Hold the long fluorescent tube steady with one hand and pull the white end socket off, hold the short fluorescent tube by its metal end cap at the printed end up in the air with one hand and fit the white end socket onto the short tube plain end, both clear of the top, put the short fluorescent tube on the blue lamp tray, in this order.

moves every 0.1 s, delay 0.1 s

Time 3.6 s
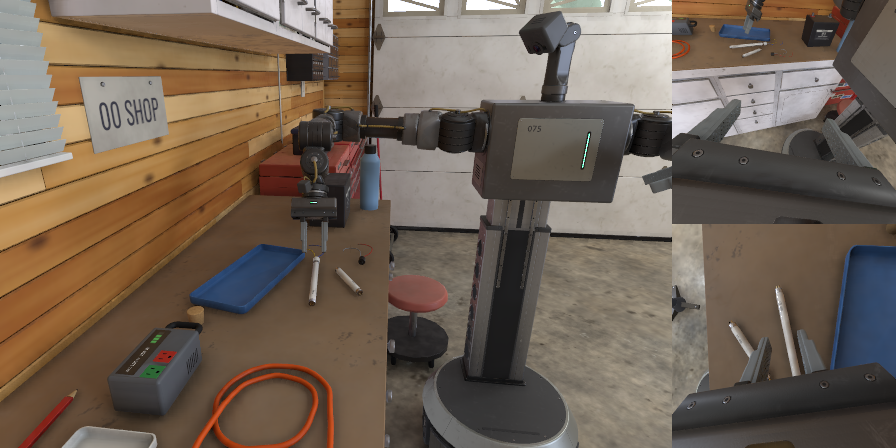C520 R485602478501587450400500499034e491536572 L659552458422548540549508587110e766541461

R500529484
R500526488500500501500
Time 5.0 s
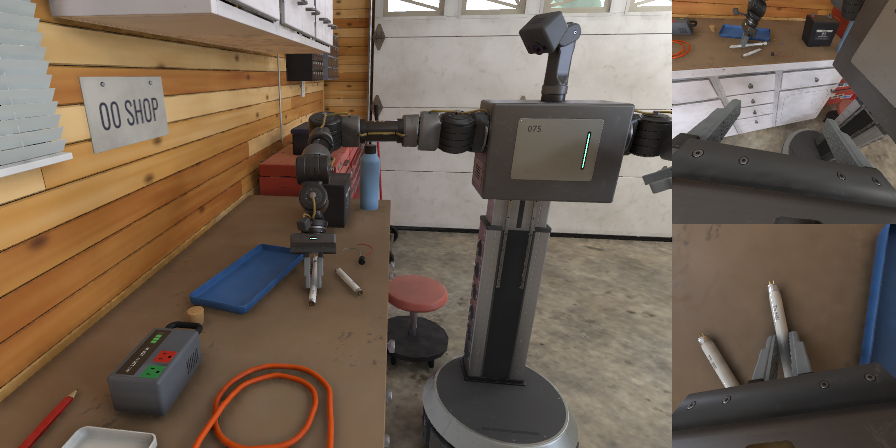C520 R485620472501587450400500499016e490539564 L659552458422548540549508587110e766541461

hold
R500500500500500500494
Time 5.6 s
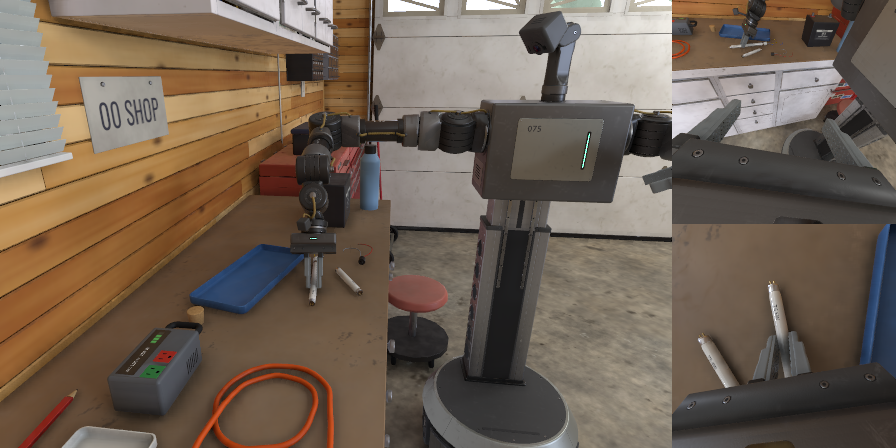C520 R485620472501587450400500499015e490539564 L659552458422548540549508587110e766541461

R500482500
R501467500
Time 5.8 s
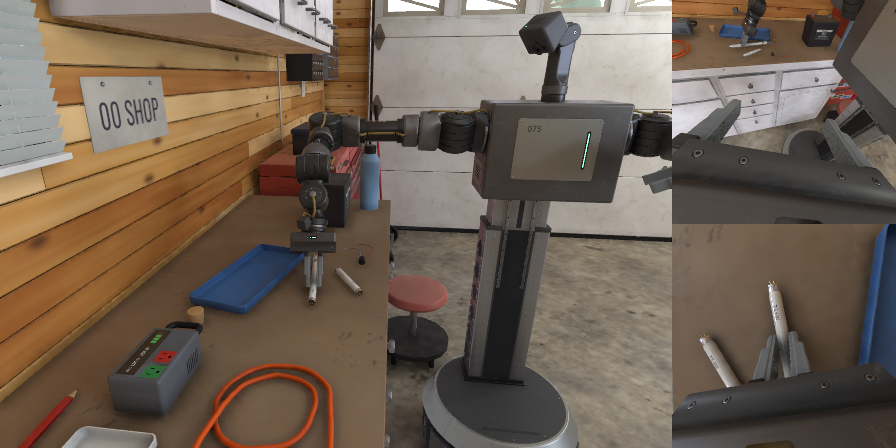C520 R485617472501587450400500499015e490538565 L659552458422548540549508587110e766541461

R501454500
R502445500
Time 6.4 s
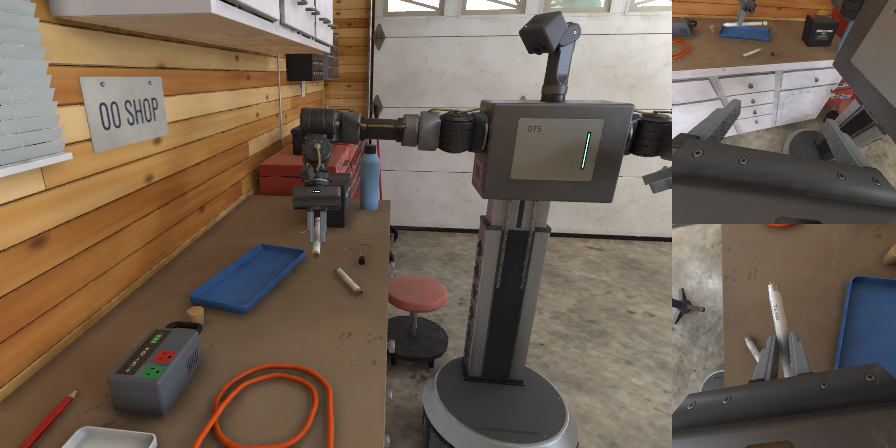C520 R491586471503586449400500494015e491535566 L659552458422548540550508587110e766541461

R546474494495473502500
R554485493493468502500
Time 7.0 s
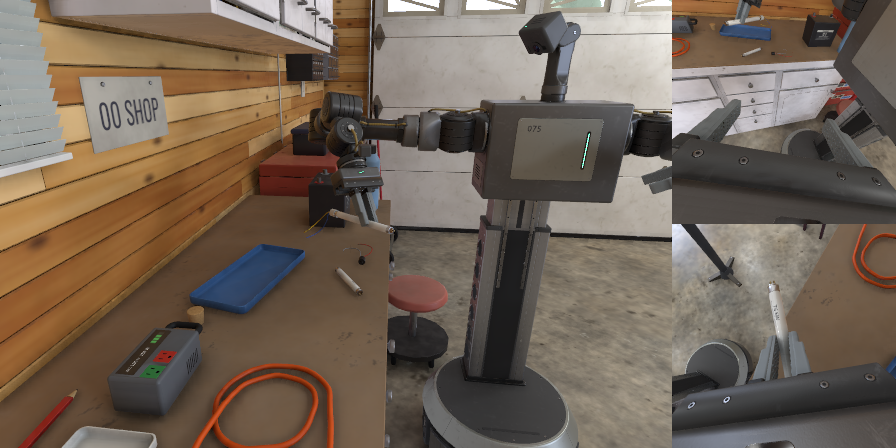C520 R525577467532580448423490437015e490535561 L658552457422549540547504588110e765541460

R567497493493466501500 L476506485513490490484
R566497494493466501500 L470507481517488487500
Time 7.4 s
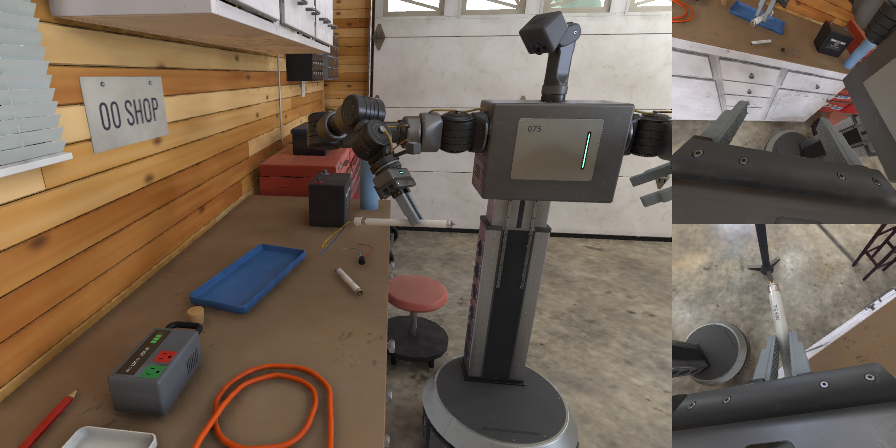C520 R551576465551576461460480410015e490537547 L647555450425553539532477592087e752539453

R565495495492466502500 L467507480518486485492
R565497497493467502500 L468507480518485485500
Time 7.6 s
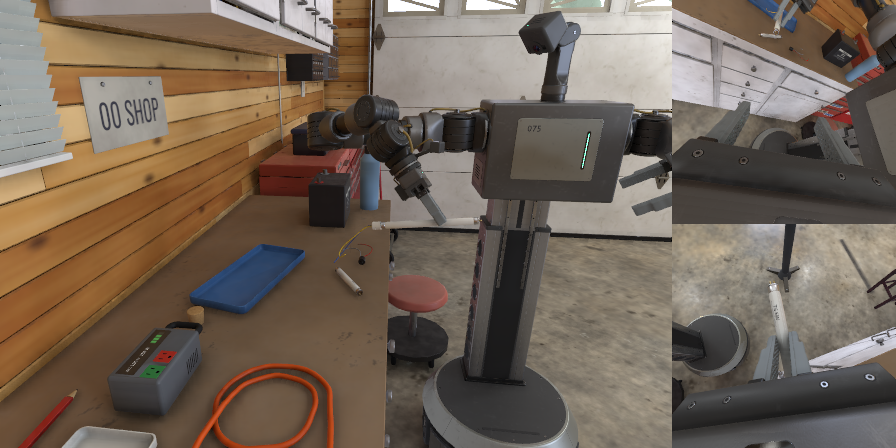C520 R565575464558575469483474405015e492536537 L640557446427556539520462590079e743537450

R563497497493467502500 L468508480518485485493
R562496496493467502500 L467508480518486485500
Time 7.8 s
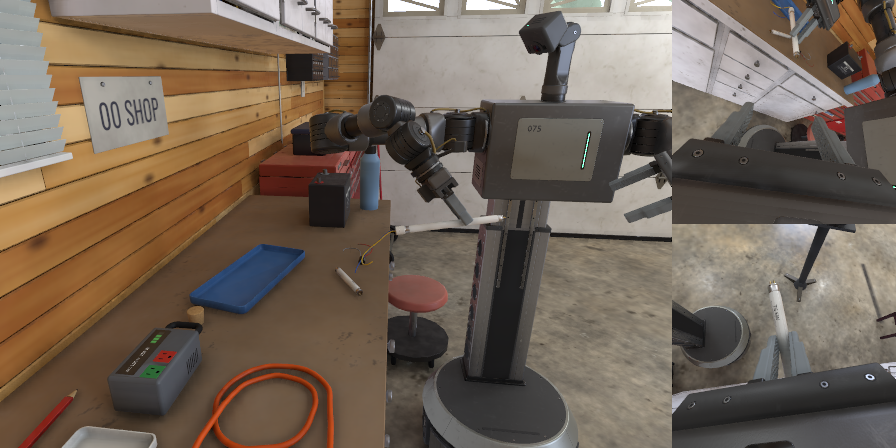C520 R577575463563575480505470405015e495536525 L633558442429559539506449586072e735535447

R563496496493467502500e529493435 L466508480519486485492e453480494
R563496496492468502500 L467507480519485485500e453479497
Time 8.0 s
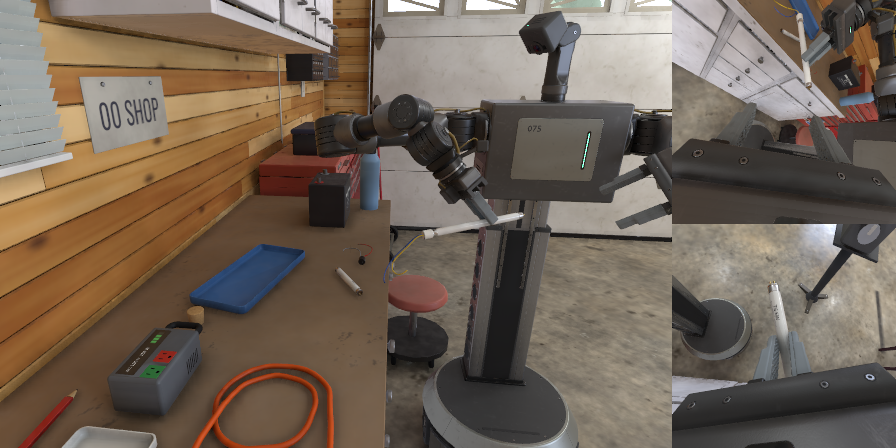C520 R590574462565575491528465410015e501535511 L626560438432560541492438578064e725531446

R561497497492468502500 L468507480518485485492e450479500
R558497497493469502500 L467507481518485485500e443478504
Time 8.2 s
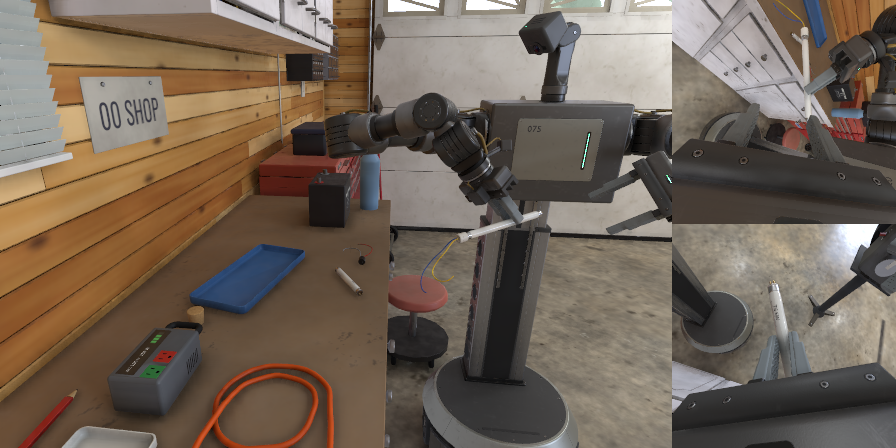C520 R602574462565576502548461421015e509533499 L620562434434562542477430568056e715527446

R551497497494472502500 L467507481518486485495e435474510
R536498498495481502500 L471507482516487486500e434479514
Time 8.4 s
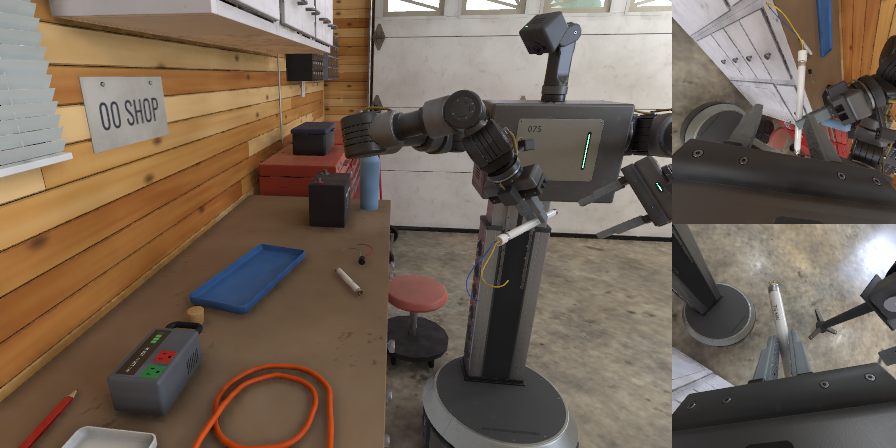C520 R614573461562577512563459434015e519531488 L614563430436563544463425555051e701522447

R524498499497488501500 L475505485513489489500e438486517
R514499500498492500500 L482502491509492493500e455493516
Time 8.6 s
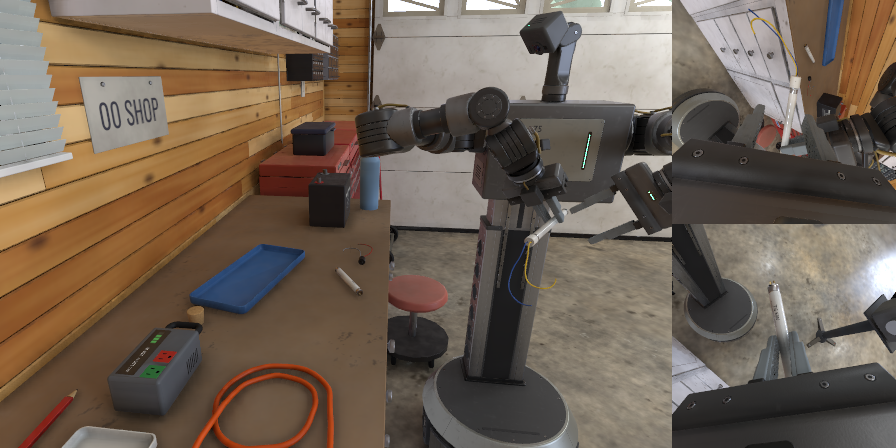C520 R619573461560578516570458442015e525529483 L608564426438564546453423543051e688518451

R508499500499495500500 L490500495504496496500
hold
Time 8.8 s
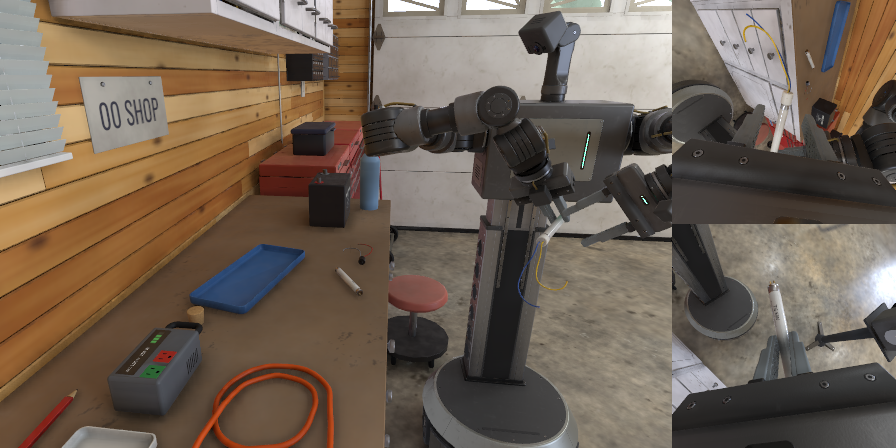C520 R621573461560578518572458445015e527528481 L606564426439564546449423539051e682518453

hold
R501500500
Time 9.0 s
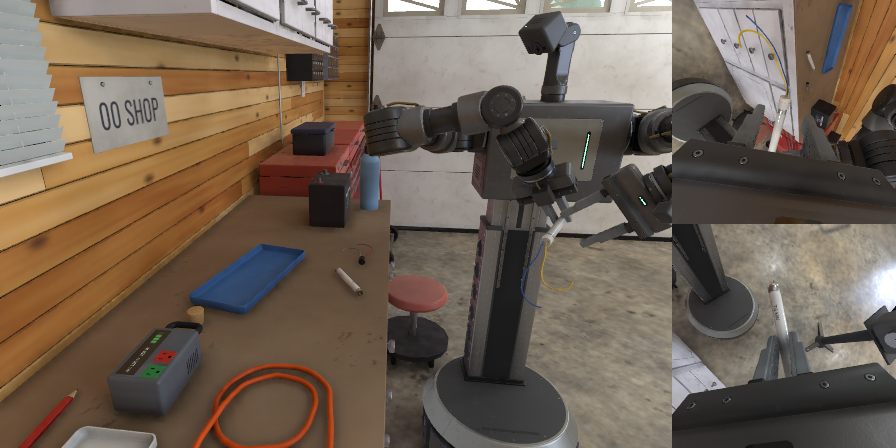C520 R621573461559578518572458445015e527528481 L606565425439564546449423539051e682518453

L499500500500500500500
hold
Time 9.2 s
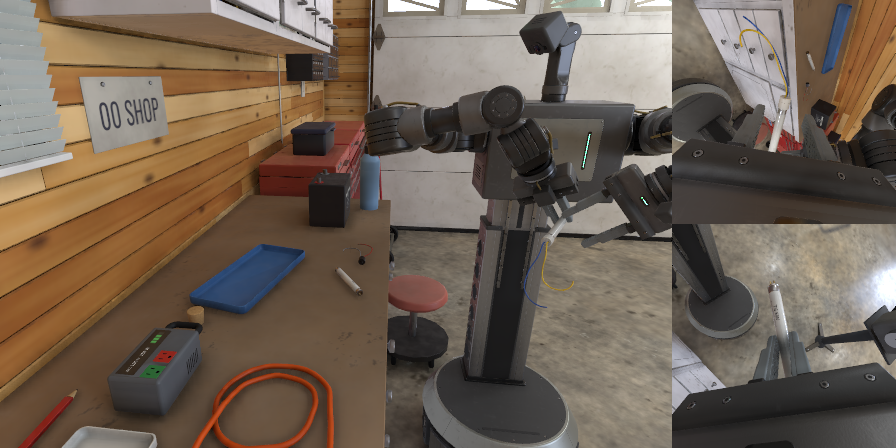C520 R621573461559578518572458445015e527528481 L606565425439564546449423539051e682518453

hold
L501499500
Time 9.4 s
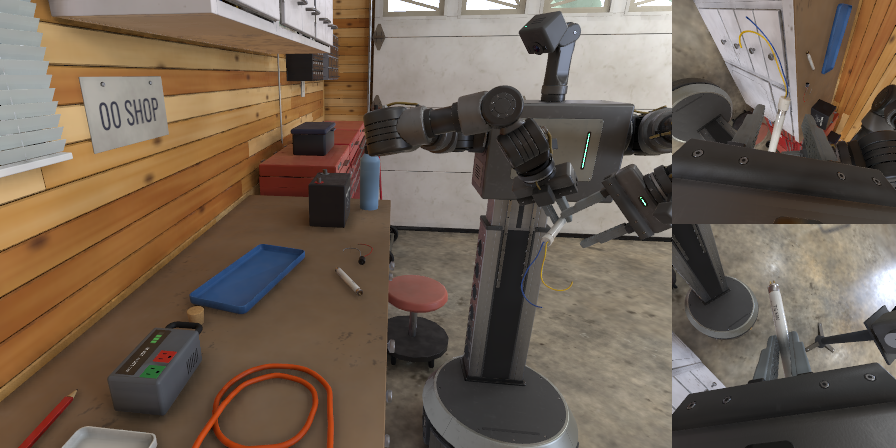C520 R621573461559578518572458445015e527528481 L606565425439564546449423539051e681518453

hold
hold
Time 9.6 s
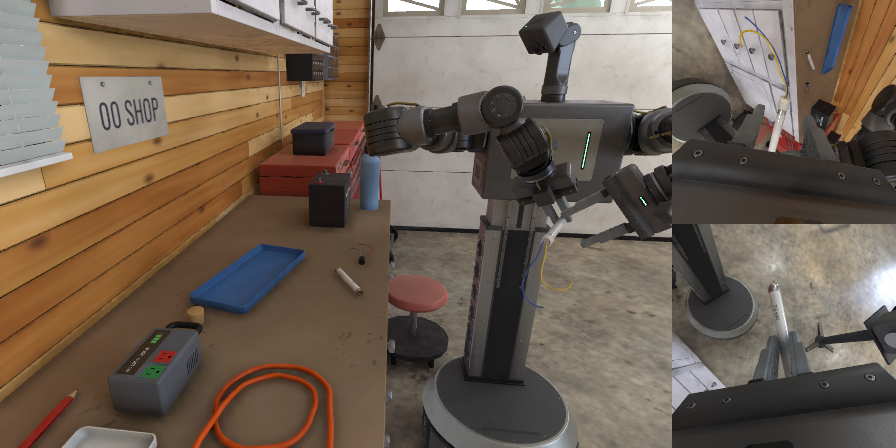C520 R621573461559578518572458445015e527528481 L606564425439564546449423539051e681518453

L501499501
hold
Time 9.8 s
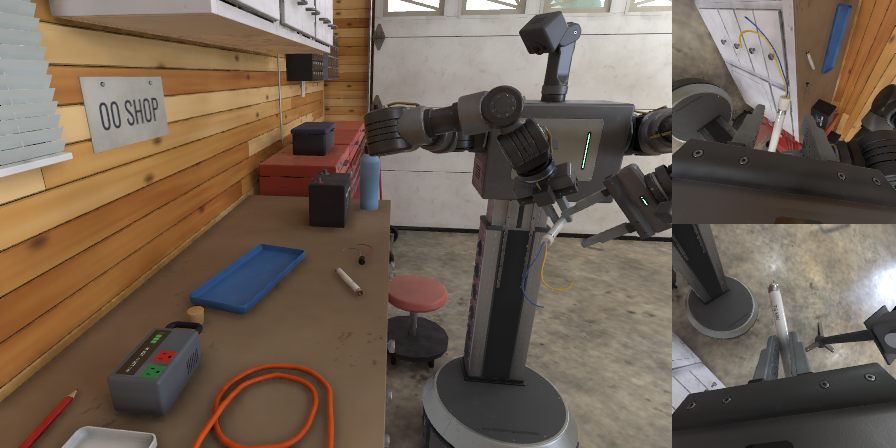C520 R621573461559578518572458445015e527528481 L606564425439564546449423539051e682518453

hold
hold
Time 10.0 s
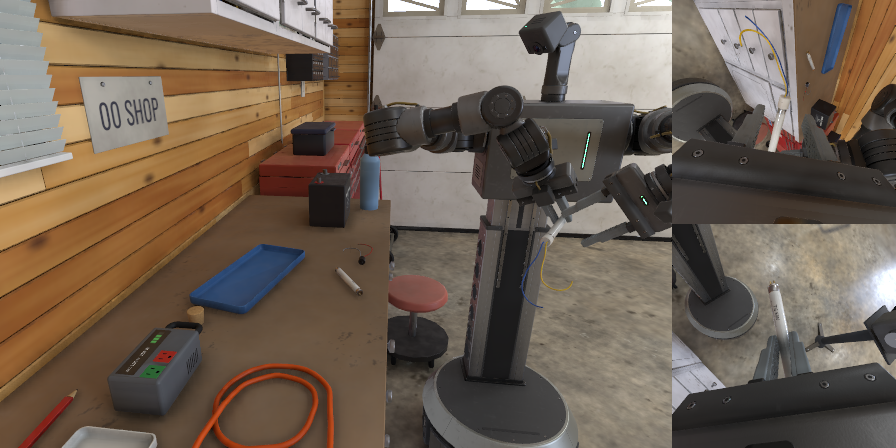C520 R621573461559578518572458445015e527528481 L606564425439564546449423539051e682518453

L494506504500500500491
L487513509500501500482
L482518513e497513498
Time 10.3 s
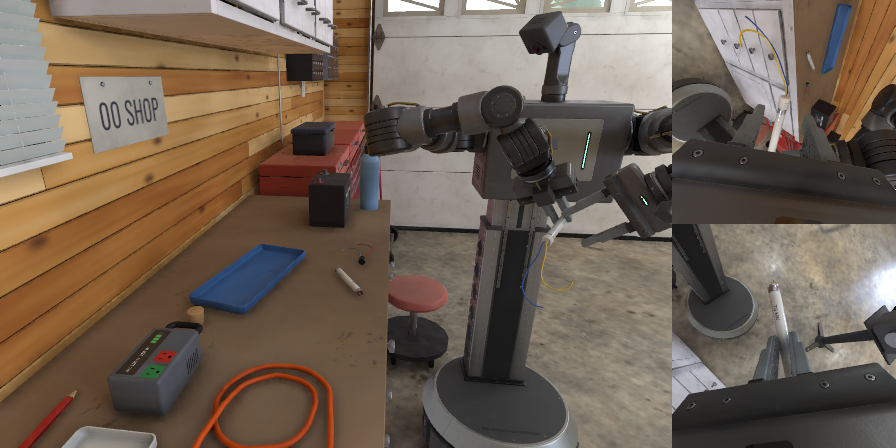C520 R621573461559578518572458445015e527528481 L605566426439564546449423539051e681519453

L481519514500501500486e500514496
L484516512e498513497
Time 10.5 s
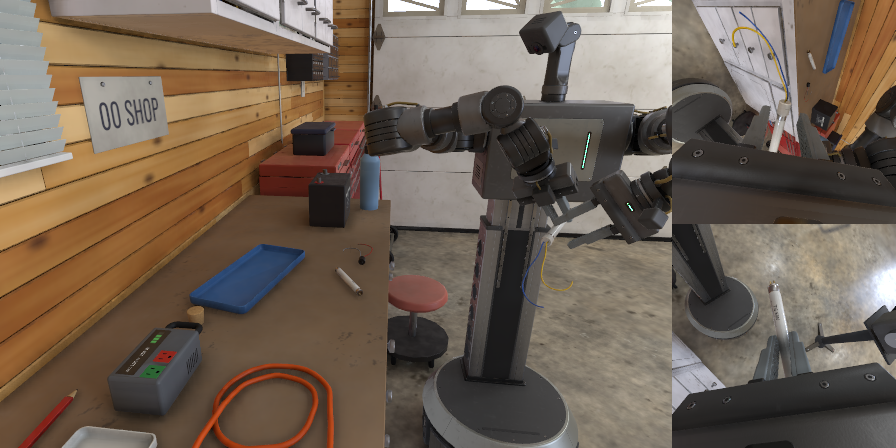C520 R621573461559578518572458445015e527528481 L601570429439564547449424539030e681522452

L488513510e497511499
L494507506e498507499
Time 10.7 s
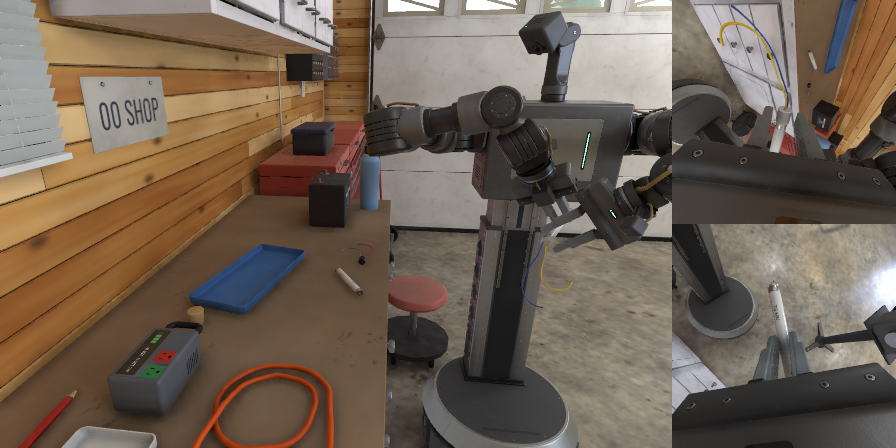C520 R621573461559578518572458445015e527528481 L597573431439564547449423539030e680524452

hold
hold
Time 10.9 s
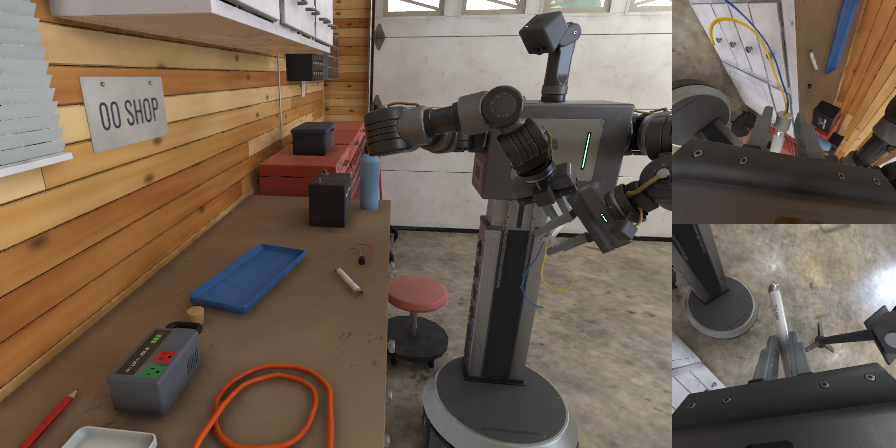C520 R621573461559578518572458445015e527528481 L596574432439564547449423539030e680525452

hold
L500500499500500500470
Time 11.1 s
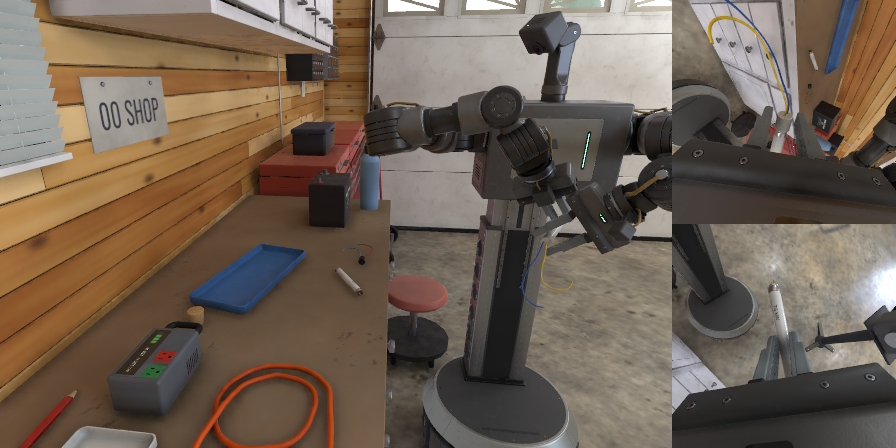C520 R621573461559578518572458445015e527528481 L596574432439564547449423539030e680525452

hold
hold
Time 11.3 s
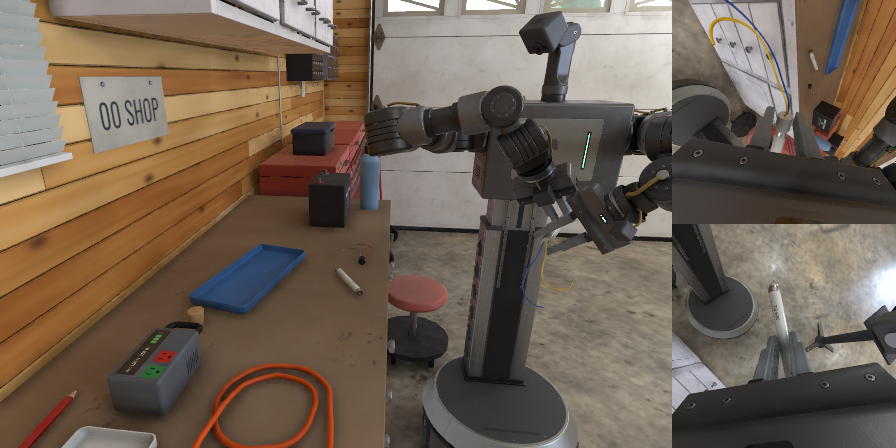C520 R621573461559578518572458445015e527528481 L596574432439564547449423539019e679525452

L500499501
hold
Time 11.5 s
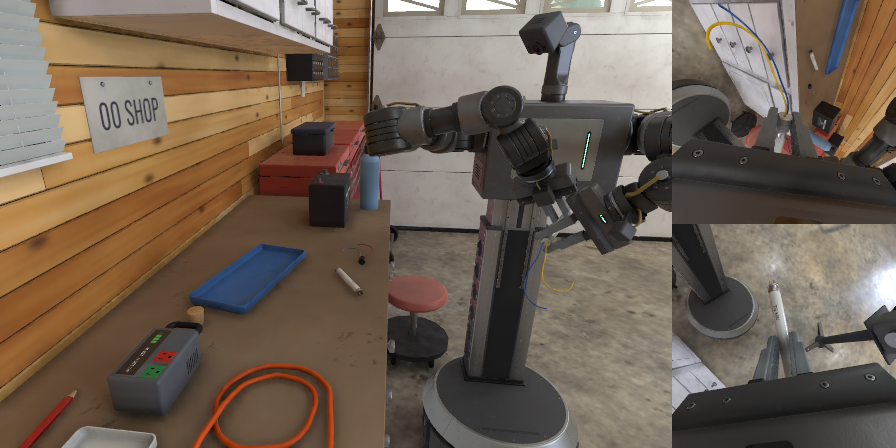C520 R621573461559578518572458445015e527528481 L596574432439564547449423539018e679525452

hold
hold
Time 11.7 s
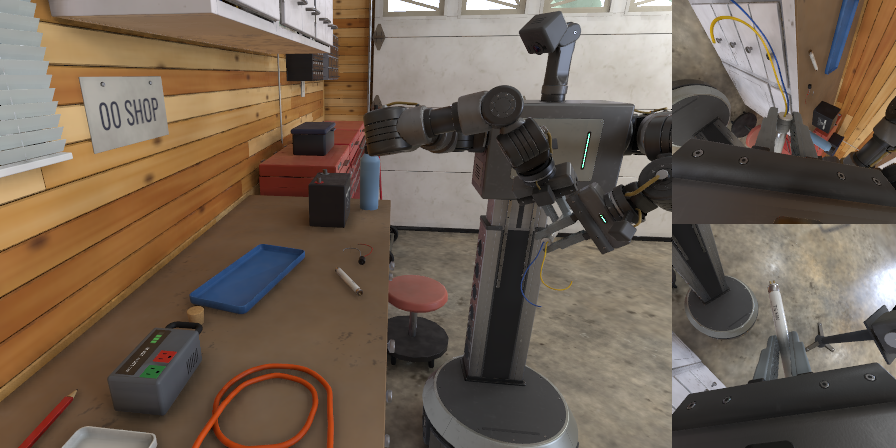C520 R621573461559578518572458445015e527528481 L596574432439564547449423539018e679525452

hold
hold
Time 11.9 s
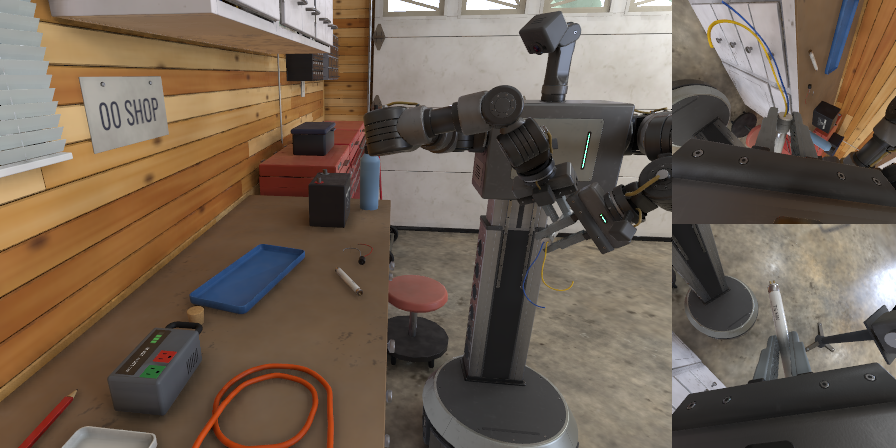C520 R621573461559578518572458445015e527528481 L596574432439564547449423539018e679525452

hold
L499500499
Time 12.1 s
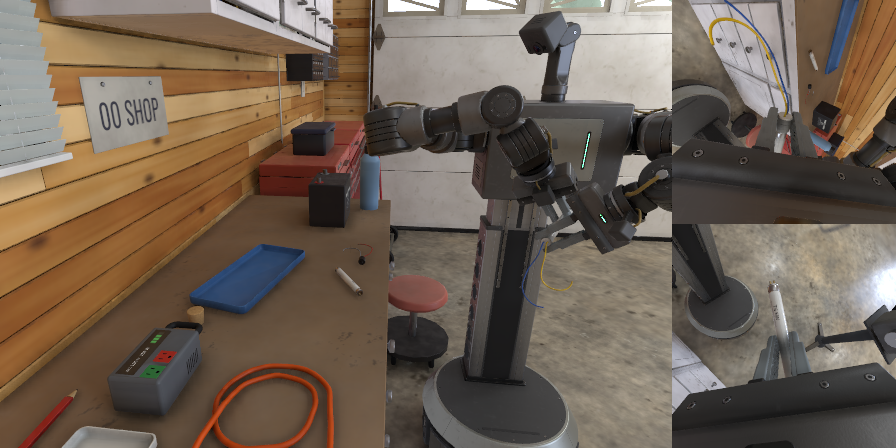C520 R621573461559578518572458445015e527528481 L596574432439564547449423539018e679525452

L498500498
L497499497
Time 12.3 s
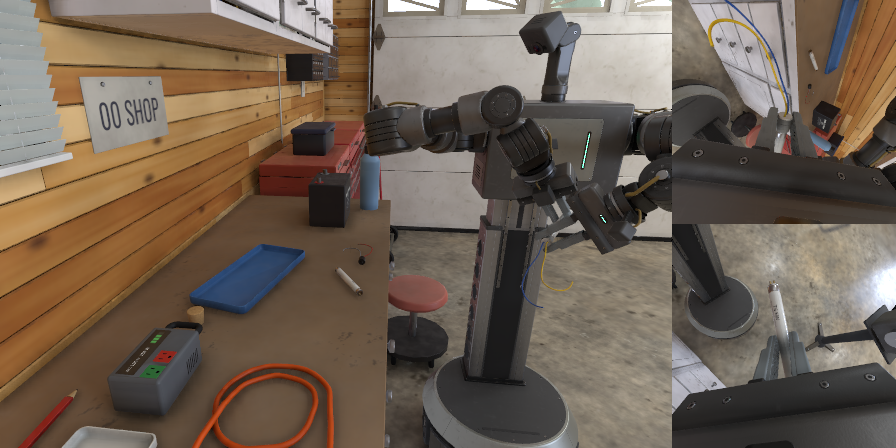C520 R621573460559579518572458445015e527528481 L596574432440564547449423539018e678525453

L497499496
L497500495
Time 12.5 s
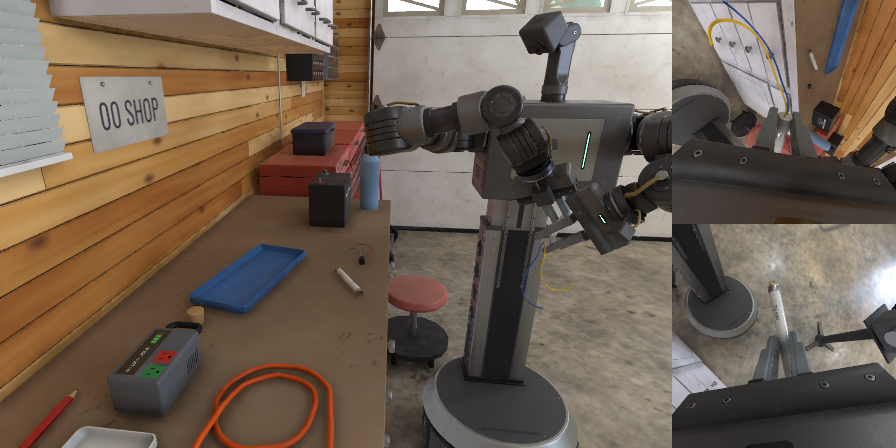C520 R621573460559579517572458445015e527528481 L596574432440564548449423539018e677524454

L497500494
L495501492
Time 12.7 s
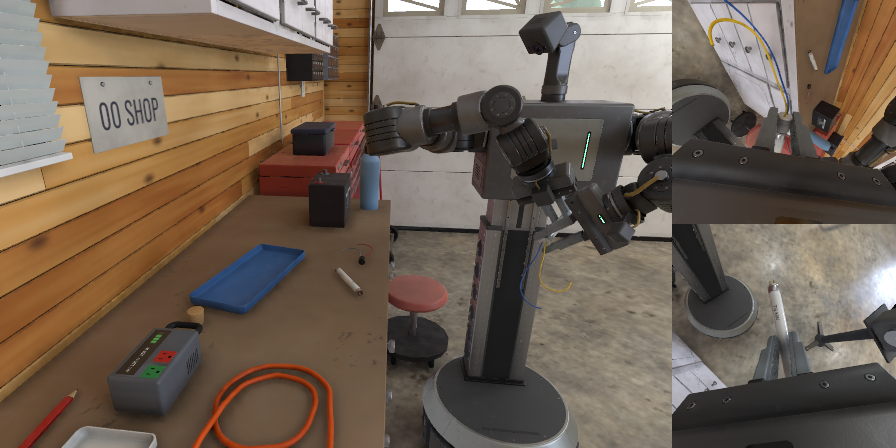C520 R621573461559578518572458445015e527528481 L595574430440564547449423539018e675524454

L495500494
L497500496
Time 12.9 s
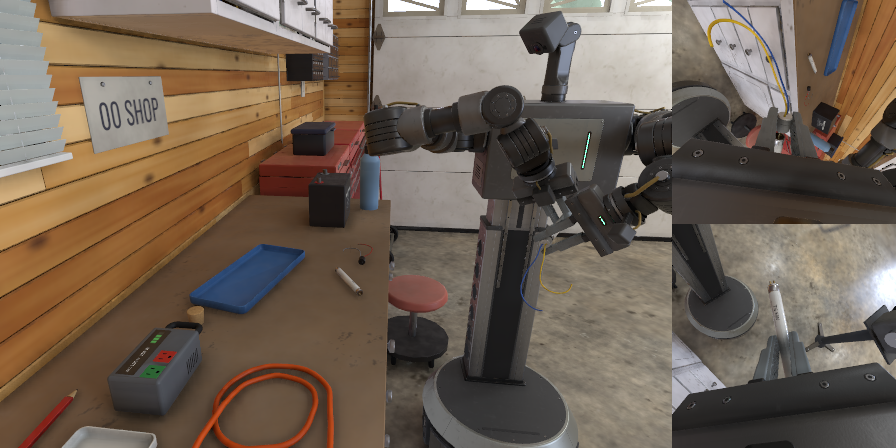C520 R621573461559578518572458445015e527528481 L594574429439564547449423539018e673525455

hold
hold
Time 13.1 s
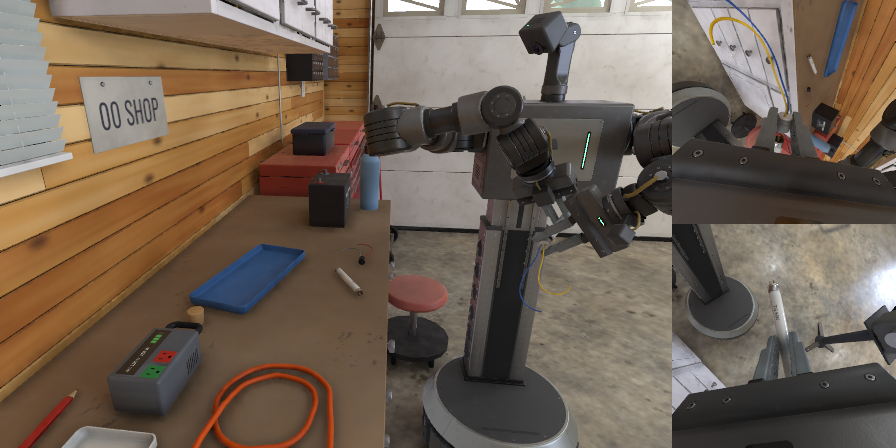C520 R621573461559578518572458445015e527528481 L594574429440564547449423539018e672525456

hold
hold
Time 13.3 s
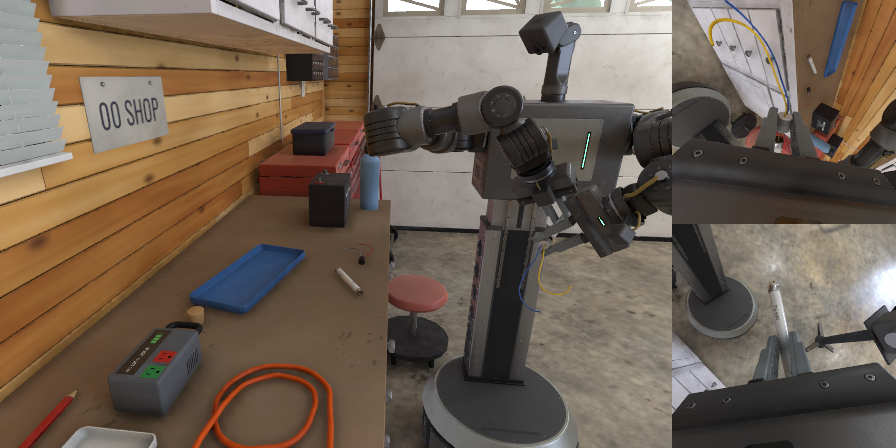C520 R621573461559578518572458445015e527528481 L594574429439564547449423539018e672525456

hold
hold
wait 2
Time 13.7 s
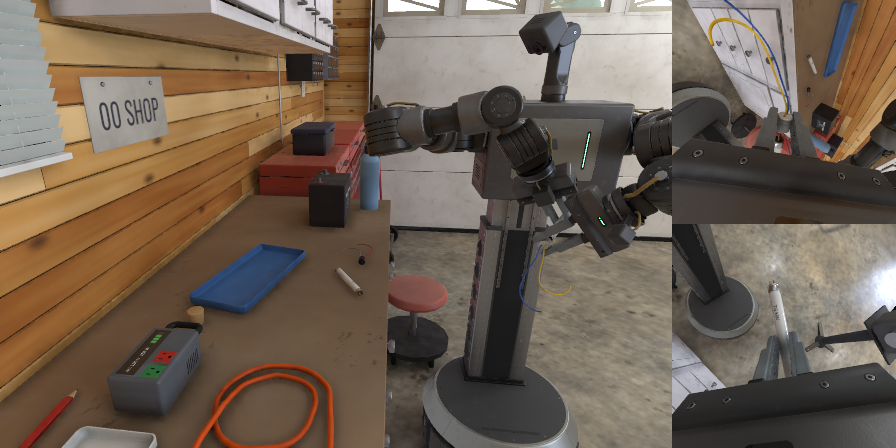C520 R621573461559578518572458445015e527528481 L594574429439564547449423539018e672525456

R504500509
R504501516500502500500
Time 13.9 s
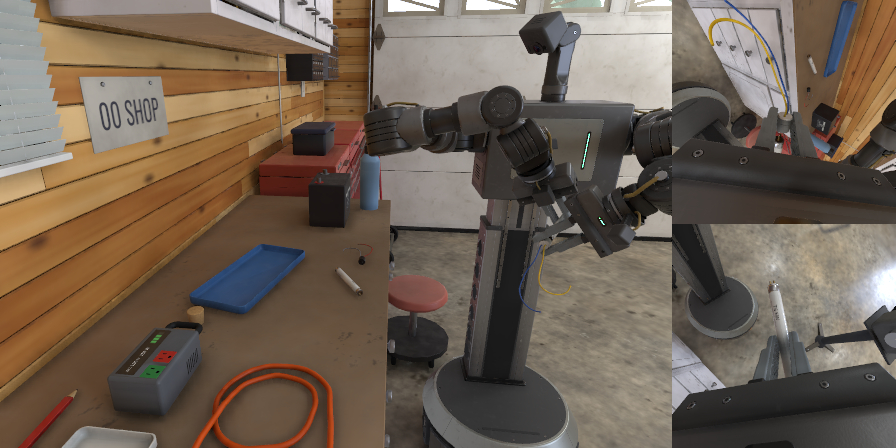C520 R621573461559578518572458445015e527529481 L594574429439564547449423539018e672525456

R486503515502512499500
R463506509505524498500
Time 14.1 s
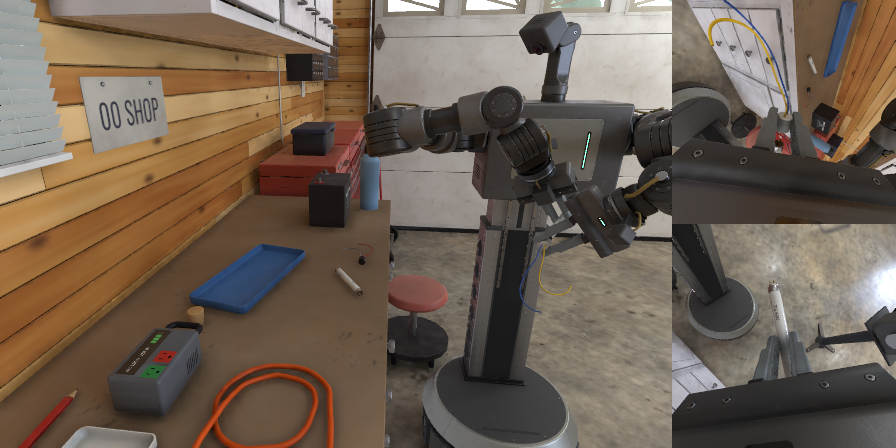C520 R622573464560578517571458443015e524530483 L594574428439564547449423539018e672525456

R445508505507531497500
R437510503508532497500
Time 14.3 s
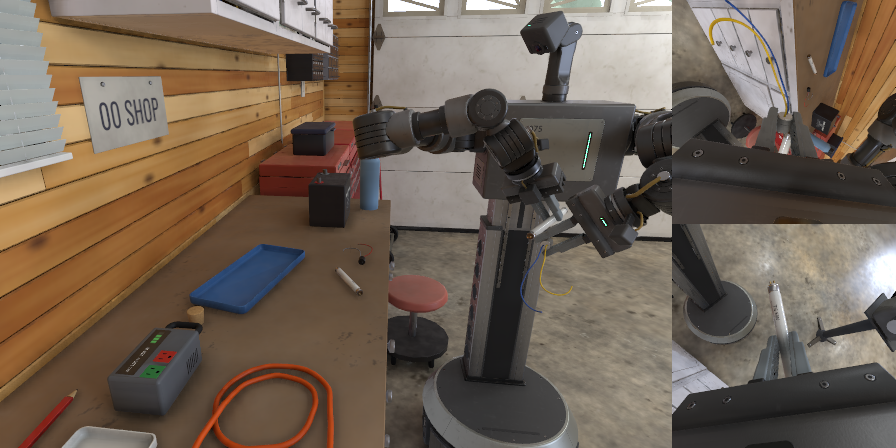C520 R613574466563577508558460429015e513534494 L594574428439564547449423539018e672525456

R436510502508532497500 L499500501
R439510502507532498500
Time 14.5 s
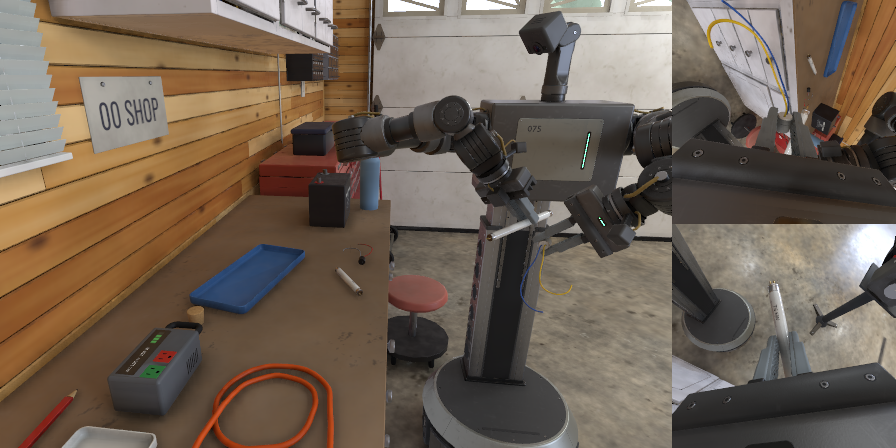C520 R600577466566575497539463416015e503537508 L593574429439564547449423539018e672525456

R439510501507533499500
R438510501507533498500
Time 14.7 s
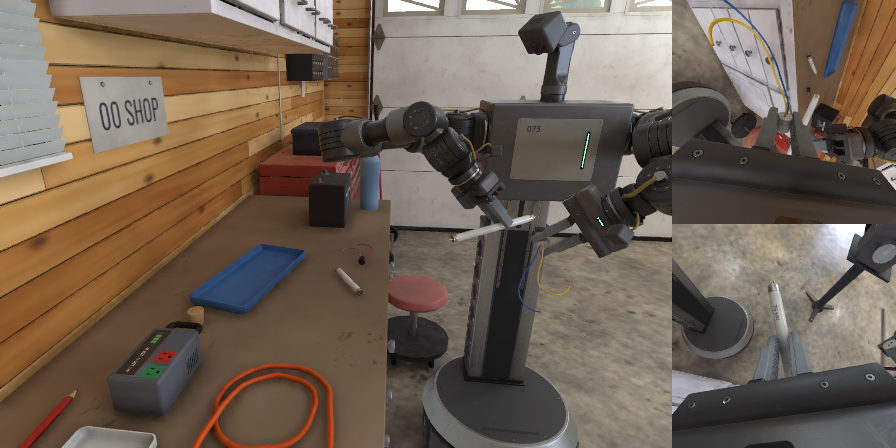C520 R587579466565575486518467407015e496539522 L594574429439564547449423539018e672525456

R436510502507532498500
R434510502507532498500
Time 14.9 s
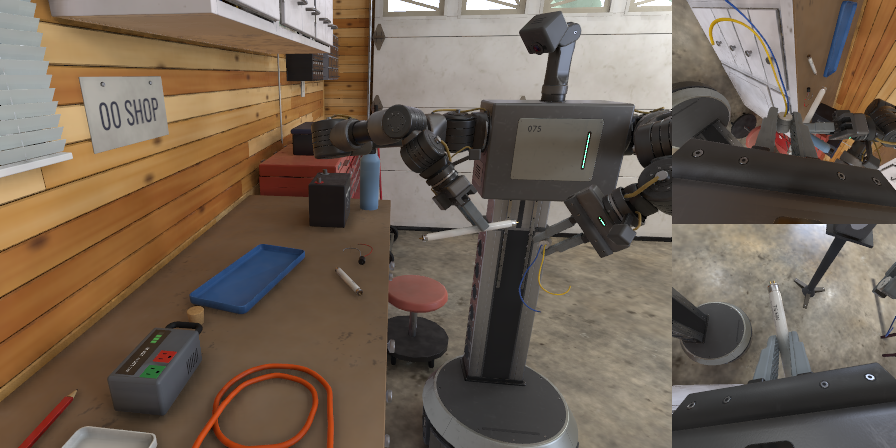C520 R574581466562575475495472404015e492539535 L594574429439564547449423539018e672525456

R435510502508532498500
R436510502508532498500
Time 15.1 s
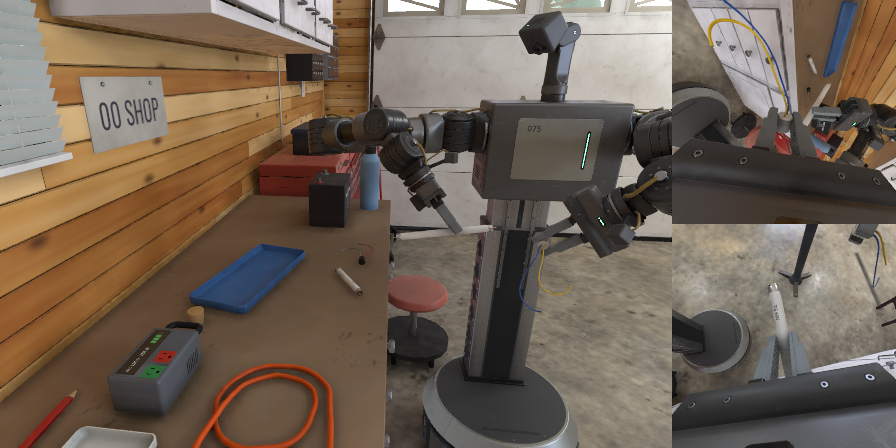C520 R561583467556575465474477406015e490538546 L593574429439564547449423539018e672525456

R434511503507533498500
R433511503507533498500
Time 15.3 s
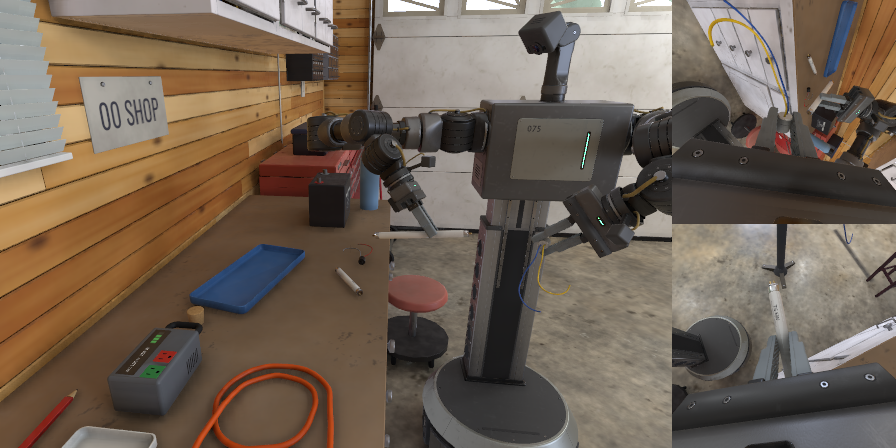C520 R548585467549576458453483414015e490537556 L594574429439564547449423539018e672525456

R434511504507533498500
R434511504508533498500
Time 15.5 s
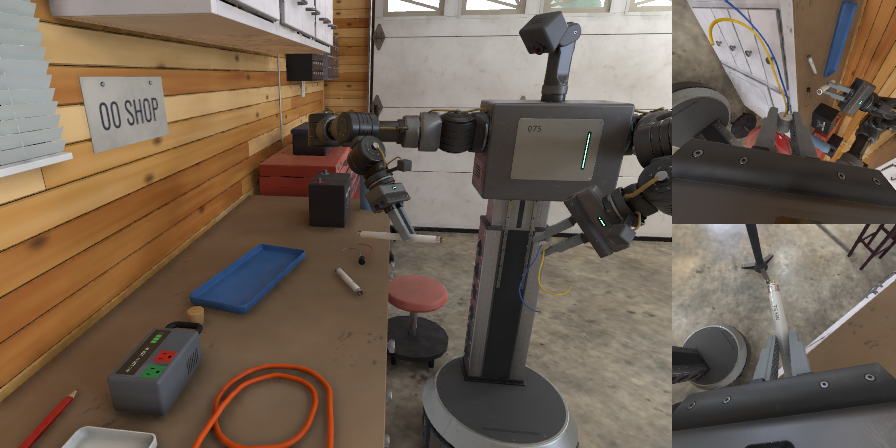C520 R534587468540578451434488426015e490536563 L594574429439564547449423539018e672525456

R433511504508533498500
R434511505507533498500e500501512
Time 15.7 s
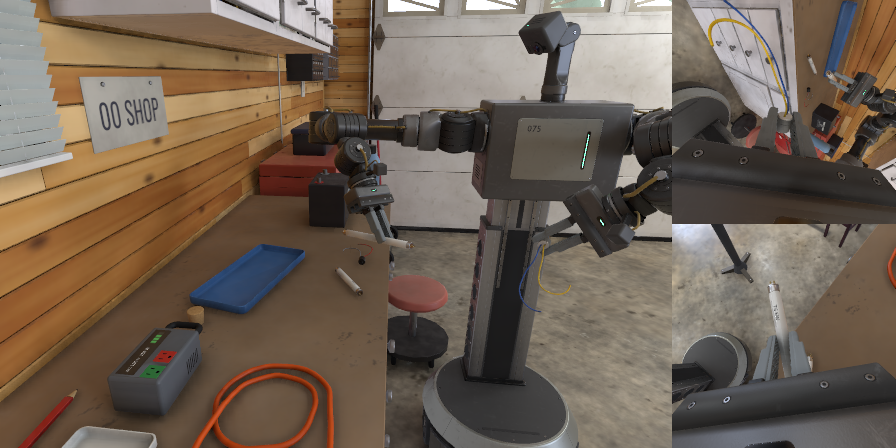C520 R520589469529580448418493443015e491535567 L594574429439564547449423539018e672525456

R436512505507533499500
R439514505507533499500
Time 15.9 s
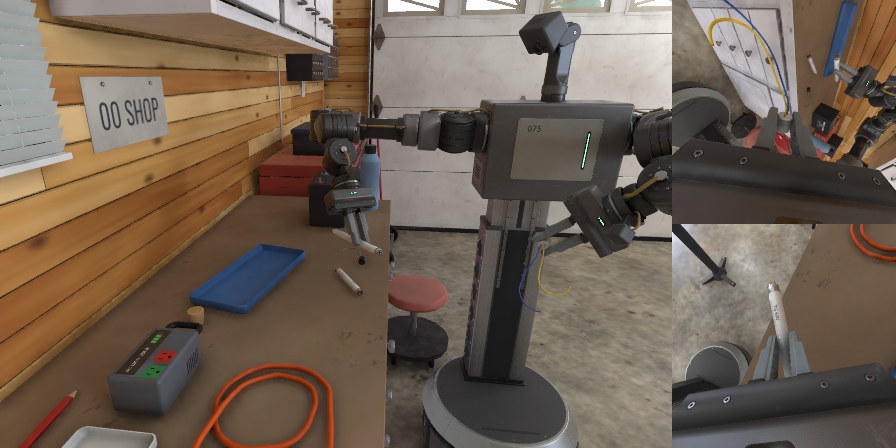C520 R507592470518582446407496463015e491536569 L594574429439564547449423539018e672525456

R448520505507527499500
R459527503505521499500
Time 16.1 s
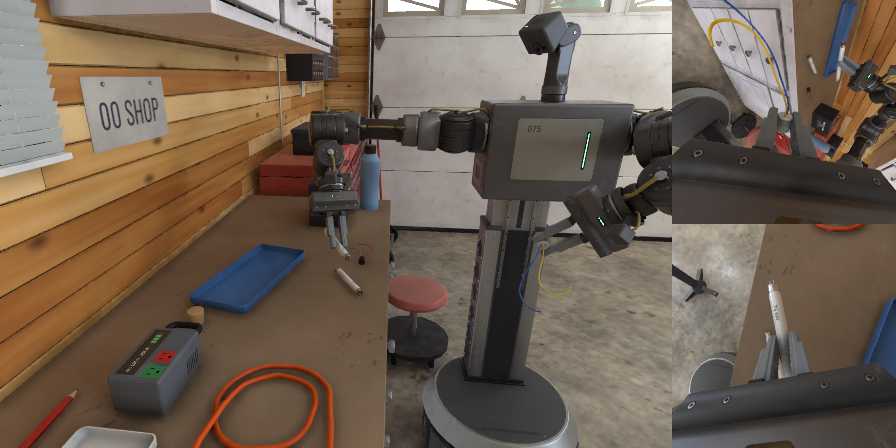C520 R495595471507585448401499485015e491536568 L594574429439564547449423539018e672525456

R475536501503512500500
R488542500
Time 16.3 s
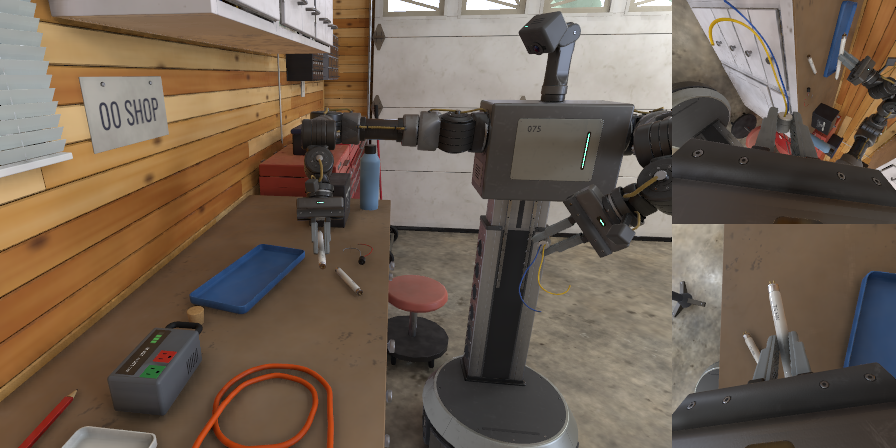C520 R487601472502587450400500498015e491536567 L594574429439564547449423539018e672525456

R496541500
R500536500
